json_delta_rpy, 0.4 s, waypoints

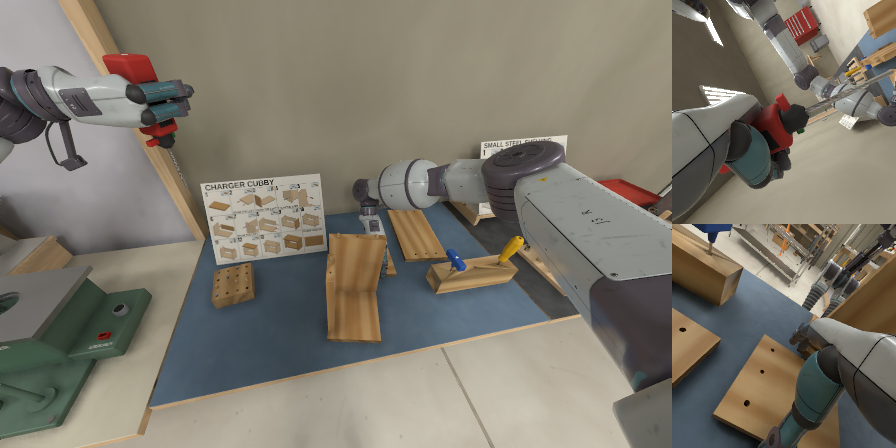R 718 -261 796, -3 1 -100, -99 10 3, 119, tips 21 -31 142, 30 146 142, 6 147 143. L 700 152 1351, 70 -71 -2, 70 70 -11, 0, tips 13 -57 141, 27 -38 131, 8 -44 97. Base. Head -11 41. Camera 203 -17 1441, 74 -14 -66, -19 -98 0

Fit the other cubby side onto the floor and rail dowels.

{"right": {"position": {"x": 0.0, "y": -0.7, "z": -18.7}, "rotation": {"roll": -0.1, "pitch": -0.4, "yaw": -0.2}, "thumb": {"thumb_x": -0.5, "thumb_y": 0.3, "thumb_z": -0.4}, "middle": {"middle_x": 0.0, "middle_y": 0.0, "middle_z": -0.1}}, "left": {"position": {"x": -0.4, "y": 0.8, "z": 0.5}, "rotation": {"roll": 0.2, "pitch": 0.3, "yaw": 0.0}, "thumb": {"thumb_x": 4.1, "thumb_y": -18.4, "thumb_z": -7.8}, "index": {"index_x": -0.6, "index_y": 3.5, "index_z": -3.1}, "middle": {"middle_x": 0.5, "middle_y": 5.5, "middle_z": -4.8}}}
